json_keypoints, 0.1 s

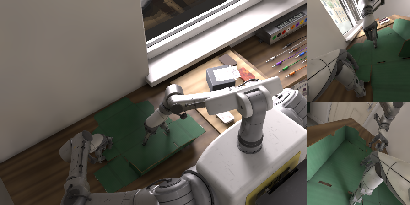R 601 -58 793, 2 0 -100, 20 98 1, 75, tips 9 -11 133, 16 113 134, 6 47 81, -10 43 71. L 680 154 798, -5 -23 -97, -40 90 -19, 24, tips 15 -21 124, 18 -74 124, 7 -47 80, -11 -43 72. Base. Camera -392 584 2383, 55 -36 -75, -62 -78 -8
{"right": {"points": [599.5, -58.2, 913.3, 591.8, -104.0, 793.0, 611.1, -11.2, 793.7], "thumb": [8.6, -11.2, 132.7], "index": [16.4, 112.6, 134.0], "middle": [6.2, 46.9, 80.6], "ring": [-10.3, 43.1, 71.3]}, "left": {"points": [686.9, 181.3, 914.5, 671.7, 173.4, 793.8, 688.9, 134.3, 802.0], "thumb": [14.6, -20.5, 123.7], "index": [17.5, -73.9, 123.5], "middle": [6.9, -46.6, 80.2], "ring": [-10.6, -43.2, 71.6]}, "base": [0.0, 0.0, 0.000]}

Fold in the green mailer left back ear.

{"right": {"points": [596.7, -60.7, 891.2, 589.0, -99.4, 771.0, 603.9, -21.0, 771.3], "thumb": [11.6, 8.3, 137.2], "index": [21.0, 97.9, 137.8], "middle": [6.2, 46.8, 80.5], "ring": [-10.4, 43.0, 71.8]}, "left": {"points": [687.4, 171.9, 931.1, 674.8, 156.7, 811.9, 686.3, 130.9, 817.4], "thumb": [17.1, -33.6, 121.2], "index": [16.9, -73.6, 123.6], "middle": [6.1, -46.7, 80.5], "ring": [-11.3, -43.2, 71.2]}}
